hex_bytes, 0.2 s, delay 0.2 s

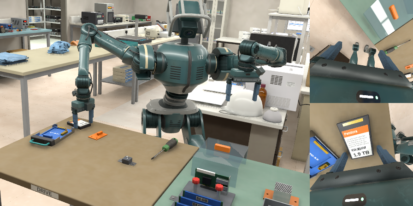R -314 619 1522, 1 100 0, 59 0 81, 88. L 385 381 1315, 0 100 0, -98 0 -21, 110. Base. Camera 640, 2 31 95, 100 -6 0

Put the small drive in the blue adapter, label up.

8018018047FE8007E5913800800800800800800000800800800
